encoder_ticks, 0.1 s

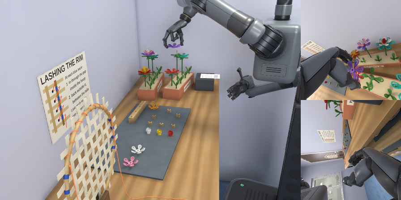R joints -43 15 -10 111 -75 83 -160, 217 -57 941, -34 83 44, 64 55 -53, 50, tips 17 13 124, 27 79 125, 6 80 125, -16 80 121. L joints 121 28 -99 68 -87 92 -75, 581 -50 1152, 0 -3 -100, -70 -72 2, 75, tips 17 -1 124, 28 -91 125, 6 -93 125, -13 -41 58. Torso joints 682. Base. Camera -26 1328 1491, 45 -79 -41, -88 -47 -5
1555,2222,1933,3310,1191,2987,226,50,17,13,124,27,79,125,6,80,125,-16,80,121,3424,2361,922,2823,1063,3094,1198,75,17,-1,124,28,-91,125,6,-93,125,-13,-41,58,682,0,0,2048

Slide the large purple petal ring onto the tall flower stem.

1555,2222,1932,3310,1190,2986,226,50,17,13,124,27,79,125,6,81,125,-16,80,121,3423,2299,936,2767,1050,3070,1132,60,17,-6,125,28,-88,125,6,-91,125,-13,-41,58,682,0,0,2048
